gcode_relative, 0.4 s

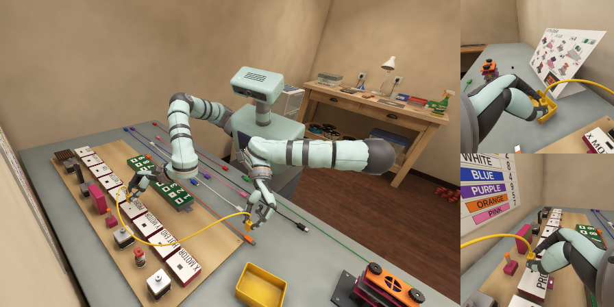R 707 -76 87, 71 -3 -70, -4 -100 0, 4, tips 13 27 104, 13 50 105, 5 37 53. L 565 276 154, 71 -1 -71, -1 -100 0, 4, tips 12 -27 104, 13 -50 105, 5 -38 53. Base. Camera 899 441 565, -68 -53 -51, -66 74 12

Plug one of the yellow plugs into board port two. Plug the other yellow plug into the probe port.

T1 G91 G1 X2.5 Y-1.7 Z-14.2 A0.3 B-0.3 C0.0 S0.0
T2 G91 G1 X0.0 Y0.0 Z0.0 A0.0 B0.0 C0.0 S0.0
T2 M100 (thumb) 1.1 0.8 -0.2
